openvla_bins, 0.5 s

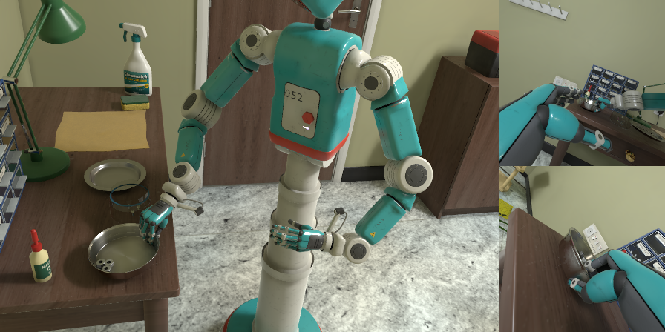R -222 169 1015, -30 93 22, -48 5 -88, 0, tips 11 24 81, 14 32 82, 2 30 81, -8 29 81, -18 31 72. L 75 131 997, -81 -33 48, 53 -8 85, 63, tips 10 8 81, 14 -69 82, 3 -70 83, -8 -70 80, -19 -69 68. Camera 724, 8 -85 -52

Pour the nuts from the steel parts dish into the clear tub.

118 77 123 162 84 120 0 127 127 129 127 127 127 128 127 128 128 126 127 129 126 127 128 127 129 128 128 128 255 128 128 128 128 128 128 128 128 128 128 128 128 128 128 128
